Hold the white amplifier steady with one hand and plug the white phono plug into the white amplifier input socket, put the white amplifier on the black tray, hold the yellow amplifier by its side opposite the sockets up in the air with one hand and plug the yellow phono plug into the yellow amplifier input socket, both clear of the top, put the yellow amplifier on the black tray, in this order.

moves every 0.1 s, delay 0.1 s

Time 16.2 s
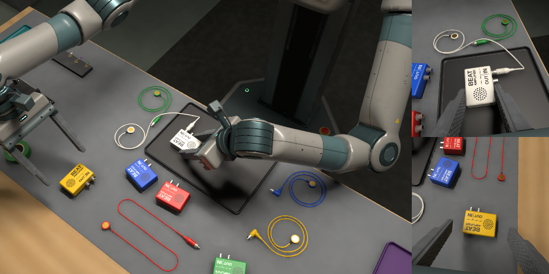C558 R416702354538588472440500420099e439654442 L489713374449577539561499579049e599697363

hold
R501499502
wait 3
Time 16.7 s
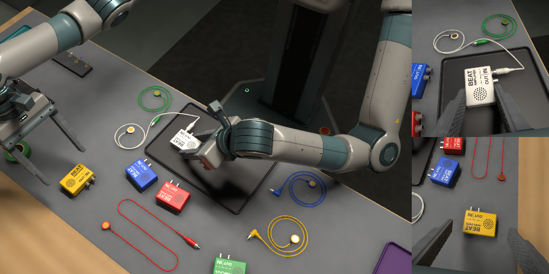C558 R416702354538588472440500420099e439654442 L489713374449577539561499579049e599697363

L501501501500500500519
hold
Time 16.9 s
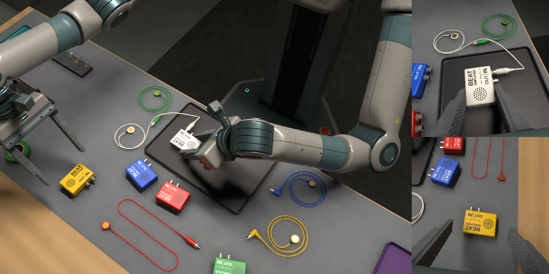C558 R416702354538588472440500420099e439654442 L489714374449577539561499579064e599697363

hold
R501498502
